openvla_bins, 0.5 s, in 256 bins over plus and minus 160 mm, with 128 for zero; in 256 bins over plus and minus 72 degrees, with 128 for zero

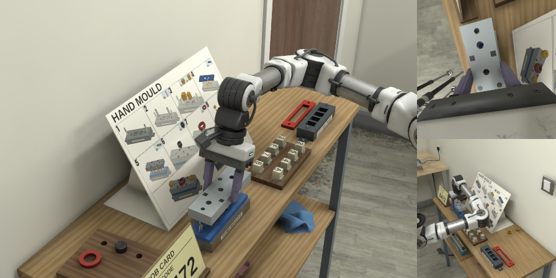R 27 116 1271, -14 94 33, -86 -28 44, 58. Camera 894, -1 -84 -55

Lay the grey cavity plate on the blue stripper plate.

125 128 130 129 128 128 111
